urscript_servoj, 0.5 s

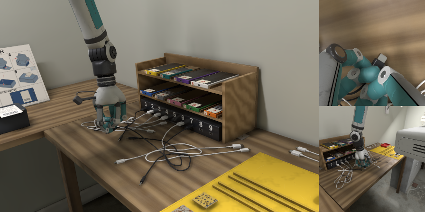R joints -21 51 112 -22 26 12, 470 111 45, -6 -20 -98, 87 47 -15, 14, tips 0 -15 132, -21 7 91, 8 14 132, 14 1 115, 10 -10 116. Torso joints 808. Base. Camera 159 -779 459, 45 82 -34, 86 -50 -7
servoj([-0.3597, 0.8839, 1.9594, -0.3814, 0.4570, 0.2064])
rq_move(233)
set_thumb([0.000, -0.015, 0.132])
set_index([-0.021, 0.007, 0.091])
set_middle([0.008, 0.014, 0.132])
set_ring([0.014, 0.001, 0.115])
set_little([0.010, -0.010, 0.116])
set_torso([0.808])
set_base([0.000, 0.000, 0.0000])

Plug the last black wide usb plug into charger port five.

servoj([-0.3815, 0.8468, 2.0590, -0.7265, 0.2864, 0.7396])
rq_move(254)
set_thumb([0.000, -0.009, 0.128])
set_index([-0.020, 0.007, 0.093])
set_middle([0.006, 0.010, 0.129])
set_ring([0.013, -0.005, 0.110])
set_little([0.012, -0.005, 0.111])
